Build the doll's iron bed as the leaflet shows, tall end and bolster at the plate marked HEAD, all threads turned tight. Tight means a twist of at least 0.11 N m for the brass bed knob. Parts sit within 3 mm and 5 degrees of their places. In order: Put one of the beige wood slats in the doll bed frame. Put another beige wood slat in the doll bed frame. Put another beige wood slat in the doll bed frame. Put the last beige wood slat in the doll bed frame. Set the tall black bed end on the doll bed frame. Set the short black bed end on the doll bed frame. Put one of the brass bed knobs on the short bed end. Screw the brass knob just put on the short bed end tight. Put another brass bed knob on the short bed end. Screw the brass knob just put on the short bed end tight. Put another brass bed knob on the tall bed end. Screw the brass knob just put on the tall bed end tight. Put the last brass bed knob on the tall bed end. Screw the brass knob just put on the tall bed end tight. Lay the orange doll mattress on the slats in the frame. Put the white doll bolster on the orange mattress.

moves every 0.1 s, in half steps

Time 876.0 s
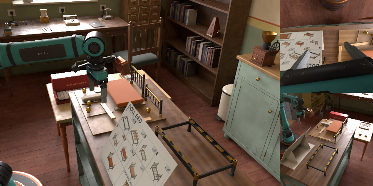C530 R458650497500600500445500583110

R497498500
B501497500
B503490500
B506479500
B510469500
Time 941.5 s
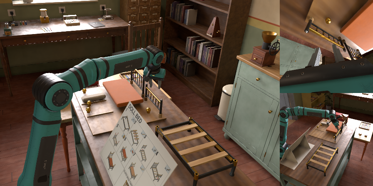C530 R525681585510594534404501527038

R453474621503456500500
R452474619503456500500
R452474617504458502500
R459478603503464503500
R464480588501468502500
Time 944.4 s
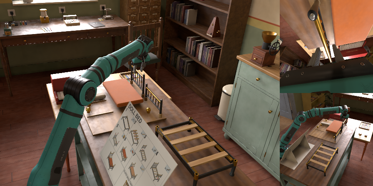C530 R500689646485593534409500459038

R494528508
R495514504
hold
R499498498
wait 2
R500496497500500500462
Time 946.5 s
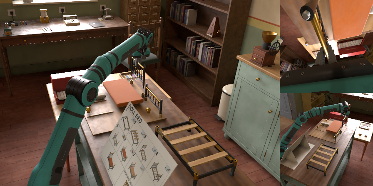C530 R499674647485593534408500460011

R509376477500508500500
R516384457502516499500
R525396440503522500500
R533420418503530500500
R541448406500534500500
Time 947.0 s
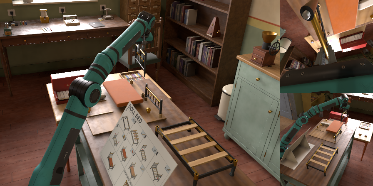C530 R504651637490593536404500473011

R536474409500534500500
R532492420500530500500
R532504423500528500500
R537508414499530498500
R541510400500536497500
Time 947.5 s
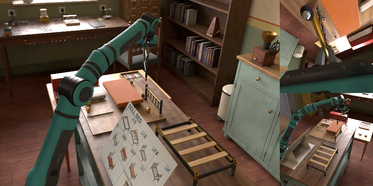C530 R513649618499593537400499498011

R545510389500540497500
R545512383500542500500
R548514381500542500500
R550514382500544500500
R548514381499544498500
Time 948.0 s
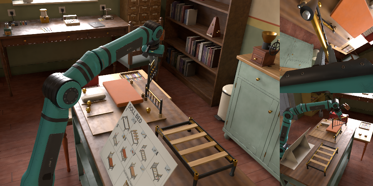C530 R524653593511593536405500531011

R547514382499544498500
R547514382499542498500
R548514381500542500500
R548514383500542500500
R545512392500540500500
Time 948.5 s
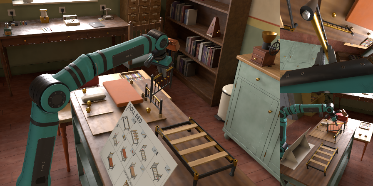C530 R535658567522593530421499561011

R540510401499536498500
R533508415499530498500
R529508423499528498500
R533512415500530500500
R538520405500536500500
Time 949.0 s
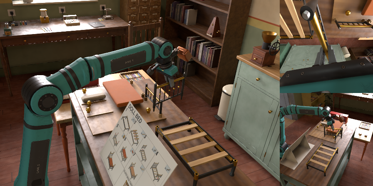C530 R544661547530593523439500579011

R540528401500536500500
R533532412499532498500
R521532438499522498500
R512528464
R504516486498504501500
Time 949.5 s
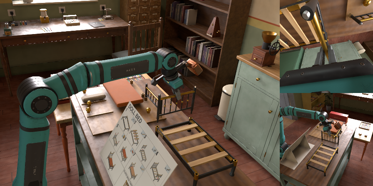C530 R551669530534593516457500590011

hold
hold
R497496500
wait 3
R497496500
R496496501
hold
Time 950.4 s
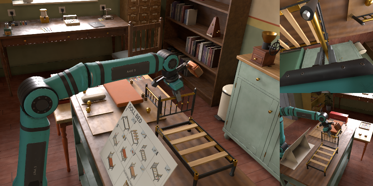C530 R551670529533593516458500591011

hold
hold
R498504501
R498514501499500498500
R498522501
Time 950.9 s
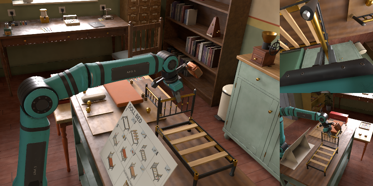C530 R551672530534593515458500591011

R497524500
R496524498
R496524498
R497522500
R497516500
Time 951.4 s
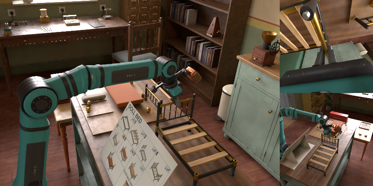C530 R551679530534593515458501591011

R499510498
hold
hold
hold
R497498500500500500523
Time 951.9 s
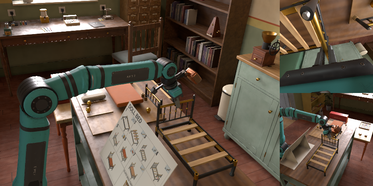C530 R551680530534593515458501591012

hold
hold
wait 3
R495488497
R490474495
R482456494
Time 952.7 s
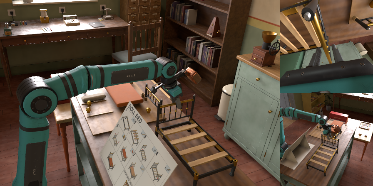C530 R550678530534593515458501591034

R478444495500498500500
R468438506500486500500
R466440521500474500503
R466460537500464500500
R473482549500460500500
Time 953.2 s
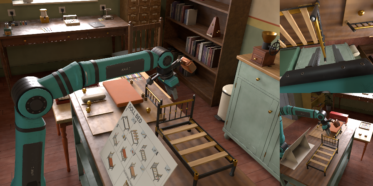C530 R544666533532593519446501584037

R480500551500460500500
R483510551500460500500
R481514552501460502500
R481514552501458502500
R483516554501458502500
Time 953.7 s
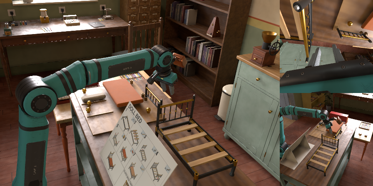C530 R540669545524593528422501562037

R483516554501456502500
R481516555501456502500
R481514555500456500500
R480516554500458500500
R483518554501458502500
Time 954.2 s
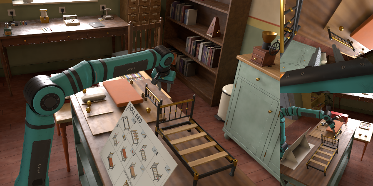C530 R536673557512593534405501532037

R481516552501458502500
R481516552501458502500
R481516552501458502500
R483516551500458500500
R483516551500458500500
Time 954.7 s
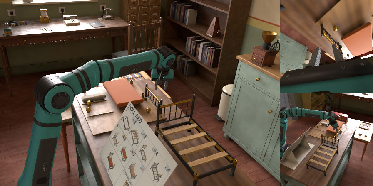C530 R532677570500593536400500499037

R482518550500458500500
R481526552501460502500
R480536554501460502500
R478552555498464501500
R479560552498472501500
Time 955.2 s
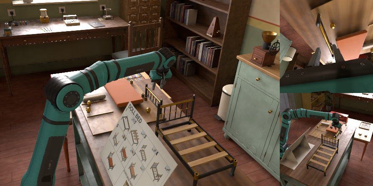C530 R527685582488593534406500467037

R484554540500484500500
R490540522501492502500
R494520508
hold
hold
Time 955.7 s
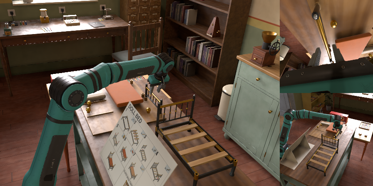C530 R525694588485593533409500460037

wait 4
R500496497
hold
hold
hold
R497508500
R495520504
R492534509
